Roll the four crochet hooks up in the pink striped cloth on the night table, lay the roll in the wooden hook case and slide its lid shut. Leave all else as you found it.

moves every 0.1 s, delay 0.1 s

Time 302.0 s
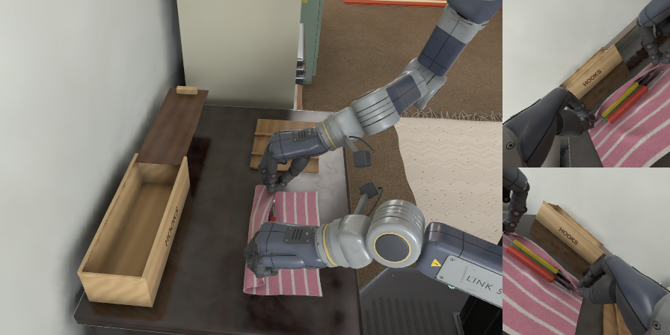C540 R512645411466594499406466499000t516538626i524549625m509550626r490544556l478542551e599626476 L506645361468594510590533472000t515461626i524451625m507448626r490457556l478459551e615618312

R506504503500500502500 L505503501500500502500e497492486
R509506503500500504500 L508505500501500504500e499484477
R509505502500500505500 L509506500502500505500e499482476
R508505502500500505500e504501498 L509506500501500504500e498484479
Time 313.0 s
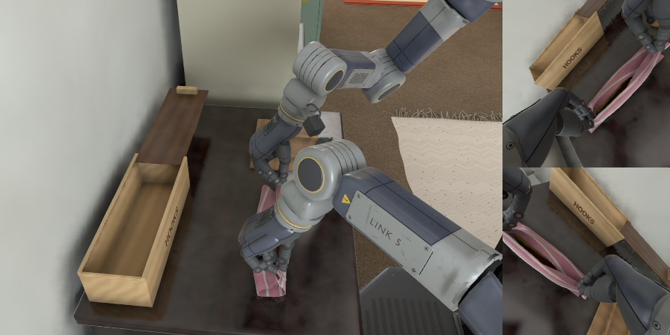C540 R514642412528596501404528498000t515542626i524547625m508551627r490543556l478542551e572617470 L510643362526596493592473471000t515460626i524449625m507449626r490457556l478458551e567589293

R489508503500501494500 L489505503498500493500
R495506502500500497500 L495504502
R500503502 L500502501499500499500
hold
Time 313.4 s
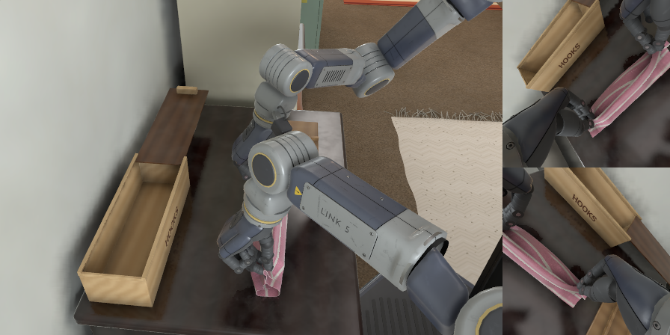C540 R508645412538592501408538498000t515542626i524547625m508551627r490543556l478542551e566613469 L505645362536593490588462472000t516460626i524449625m507449626r490457556l478458551e558586298

hold
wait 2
L501500501
R502500500
L501500501
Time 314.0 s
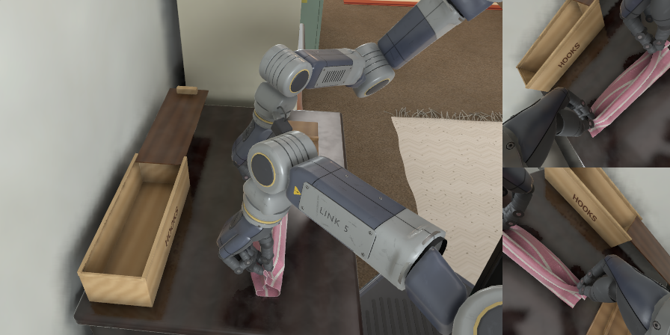C540 R508645412538593501407538498000t515542626i524547625m508551627r490543556l478542551e566613469 L506645362536592489588462473000t516460626i524449625m507449626r490457556l478458551e558586298

R501500501
hold
hold
hold
R499503501500500498500 L498502501499500498500e494497504
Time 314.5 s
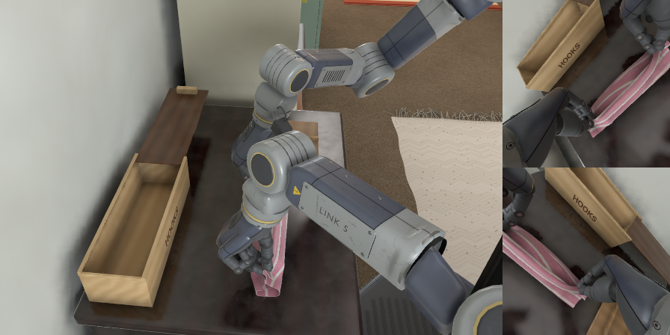C540 R508645412538593501407538498000t515542626i524547625m508551627r490543556l478542551e566613469 L505645362536593489588462473000t516460626i524449625m507449626r490457556l478458551e558586298

R496505502500500496500 L495505502499500496500e490496507
R495506502500500495500 L494506503499500496500
R496506502499500496500 L495504503499500496500
R498504501 L498502502499500498500
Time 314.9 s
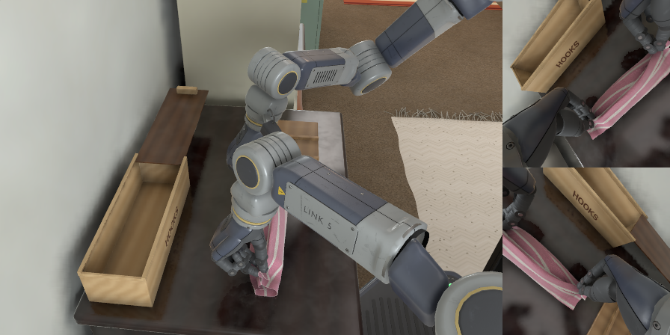C540 R506647412544590501410544498000t515542626i524547625m508551627r490543556l478542551e563611467 L503646363542590488586456473000t516460626i524449625m507449626r490457556l478458551e554585301

R501501501500500500500
R502500501
hold
hold
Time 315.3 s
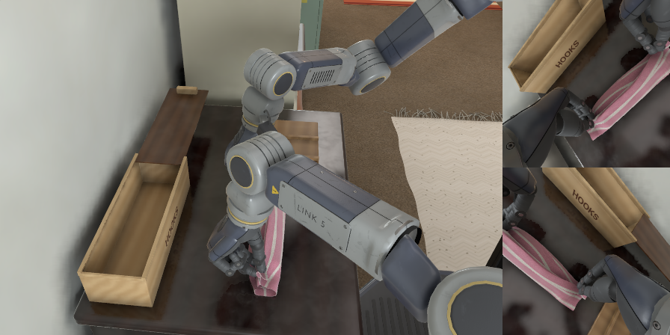C540 R506647412544590501410544498000t515542626i524547625m508551627r490543556l478542551e563611467 L503647363542590488586456473000t516460626i524449625m507449626r490457556l478458551e554585301

Rt501512495i499499499m498495496r500499502l500499501 Lt501487495i498503498m498505496r500501502l500501501
Rt500500498i500507501m499504498r500496504l501498505 Lt500499498i499496500m499496499r500501503l501501503
Rt500491499i499508500m499510499r500498508l501498507 Lt500507499i500491500m499491499r500502508l501503506
Rt500489500i500511501m499510500r500499507l501499506 Lt500509499i500491500m500490499r500501505l501502507
Rt500490500i500509500 Li500493500m500493500
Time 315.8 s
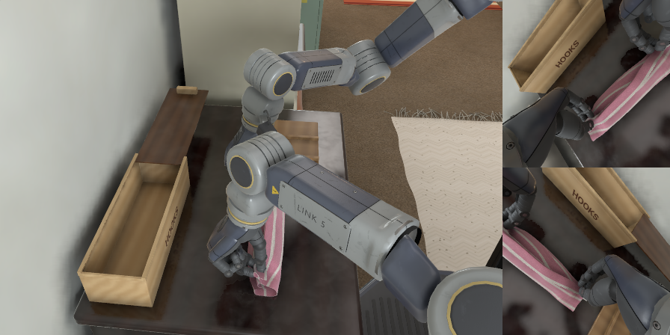C540 R506647412544590501410544498002t515538624i524553625m507558625r490540562l479539556e563611467 L503647363542590488586456473005t515463624i524443625m506443625r490459561l479461556e554585301

Rt500496500m500502500r500500502l500500502 Lt500503500i500497500r500500502l500500502
Lr500500502l500500501
R501499501t500501500r500500501 L501499501m500501500r500500502
R498493501 L497492502
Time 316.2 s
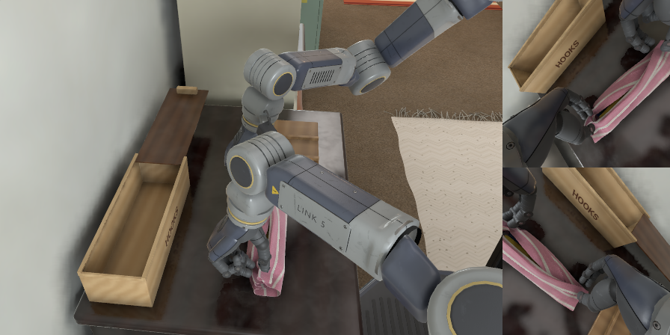C540 R506647412544590501410544498014t515532624i524561625m506562625r490540566l479539559e563611467 L503646363542590488586456473015t515468624i524439625m506438625r490459565l478461559e554585301

R495486502t500496500i500505500m500504500 L494485504t500505500i500495500m500495500r500501501
R497483505500500503500t500490500i500510500m500510500e487489500 L497483507501500503500t500510500i500490500m500490500r500501501
R501485509500500507500 L503485511502500507500
R509490513500500512500 L511490515503500512500
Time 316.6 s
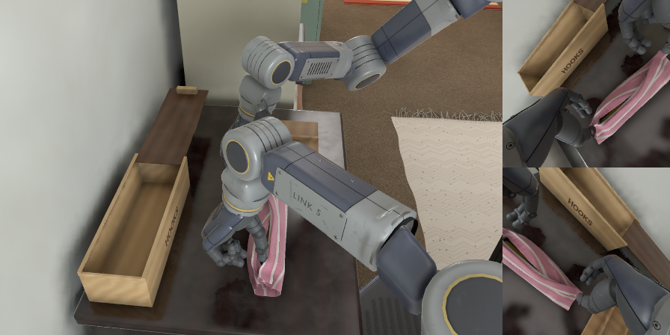C540 R504641413541591501409541498027t515526624i524568625m506568625r490540566l479539559e561608468 L501641365539591489587459473028t515474624i524432625m506432625r490460566l479461559e552583302

R516494517500500517500 L517495518504500516500
R519496519500500519500 L520497520505500518500e520514490
R519497518500500518500 L520497520506500518500
R518498517500500516500 L518498519505500516500
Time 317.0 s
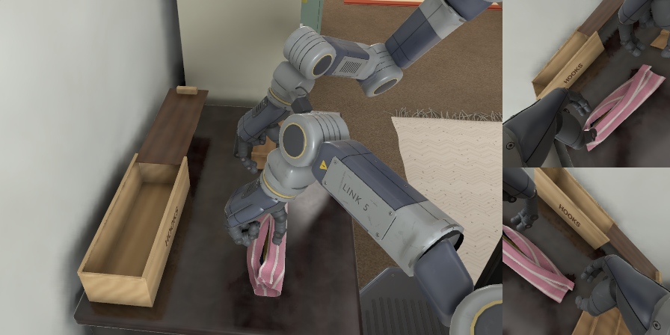C540 R510638421514599500401514498034t515522624i524571625m506572625r490540566l479539559e578619476 L507638374513599496595487471034t515478624i524429625m506429625r490460566l479461559e560589298

R515499514500500514500 L515499516504500513500
R509500509500500508500 L509500510503500507500
R504501504 L504501504501500502500
hold
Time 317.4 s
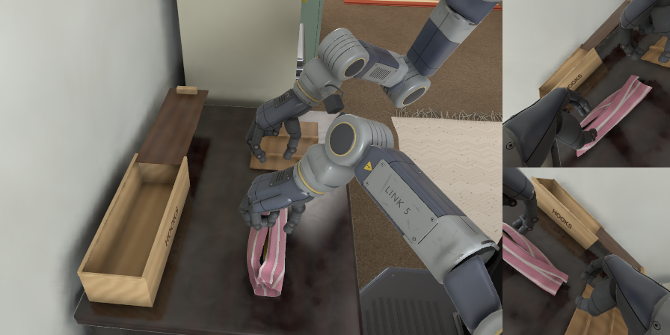C540 R513637425500600500400500499034t515522624i524571625m506572625r490540566l479539559e590624476 L510638378501600501596500471034t515478624i524429625m506429625r490460566l479461559e565594298

hold
L495500500498499493500t500505500i500495500m500495500
L490500500496497486500
L487499501495496483500
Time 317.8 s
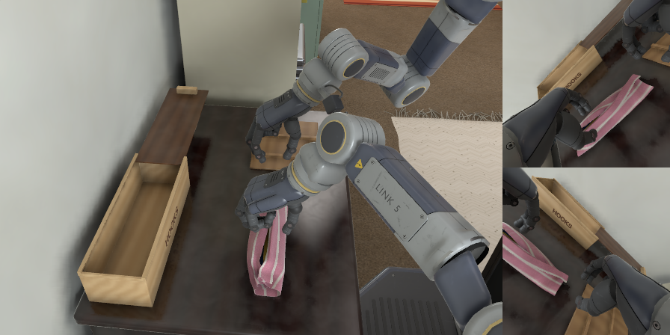C540 R513637425501600500400501499034t515522624i524571625m506572625r490540566l479539559e589624476 L508638377511599498596489473041t515481624i524425625m506425625r490460566l479461559e559591300

L486499502496496482500e472483516
L487499501496496482500
L487499500496496482500
L488500501495496482500
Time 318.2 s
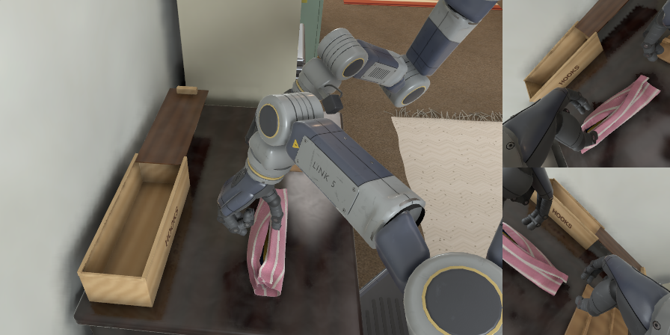C540 R513637425501600500400501499034t515522624i524571625m506572625r490540566l479539559e589624476 L504637377535594494591465479044t515482624i524424625m506424625r490460566l479461559e550585306

L488501501496496483500
L491505501497497486500
L495510500497498490500
L499517500498499495500
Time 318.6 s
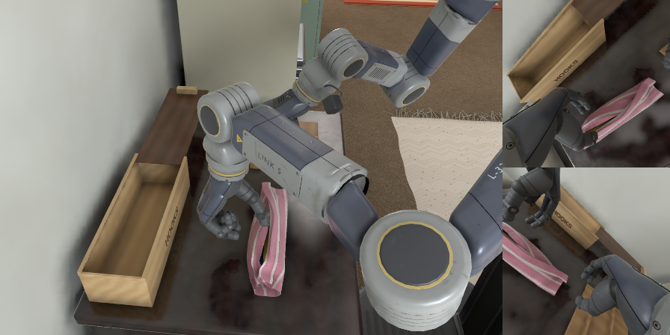C540 R513637425501600500400501499034t515522624i524571625m506572625r490540566l479539559e589624476 L499638377556582492581443486044t515483624i524424625m506424625r490460566l479461559e541582315

L503521500
L506520500e503507500
L508515500e504506498
L511507499
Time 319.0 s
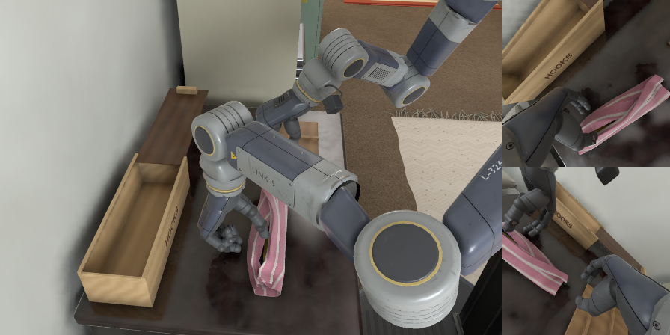C540 R513637425501600500400501499034t515522624i524571625m506572625r490540566l479539559e589624476 L500646377559580491579441487044t515483624i524424625m506424625r490460566l479461559e541584317

L512501499
L511495500
L508491500
L506490500
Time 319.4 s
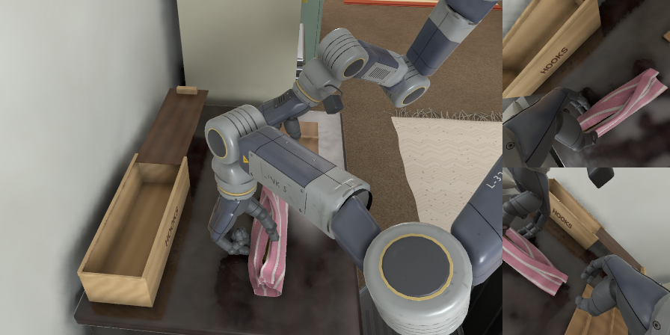C540 R513637425501600500400501499034t515522624i524571625m506572625r490540566l479539559e589624476 L505645376558581491580441487044t515483624i524424625m506424625r490460566l479461559e544586315

L506490500
L507490500
L506491500
L504494501
